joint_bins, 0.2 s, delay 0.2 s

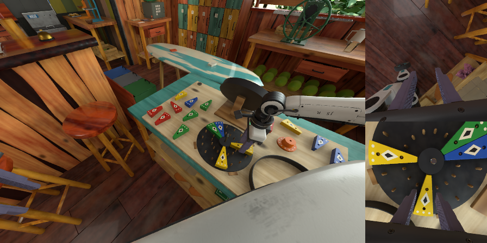R joints 85 84 -107 121 -102 72 -13, 335 -385 47, 0 0 -100, 79 -62 0, 45. L joints 51 81 -43 128 91 -101 -52, 330 349 183, 0 0 -100, 99 -13 0, 45. Torso joints 390. Base. Head -18 49. Camera 144 -25 556, 63 -21 -75, -31 -95 0

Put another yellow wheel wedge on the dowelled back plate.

134 133 135 132 135 139 127 89 128 128 128 128 128 128 128 89 128 128 128 128 128 128
